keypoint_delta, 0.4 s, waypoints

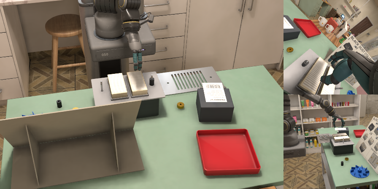R -22 777 1120, -1 100 0, 10 0 -99, 47, tips 12 10 104, 20 69 105, 6 70 105. Base. Camera 1748, 0 64 77, 100 0 0

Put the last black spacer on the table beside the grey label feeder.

R555527503496499496507499506t500500500i500500500
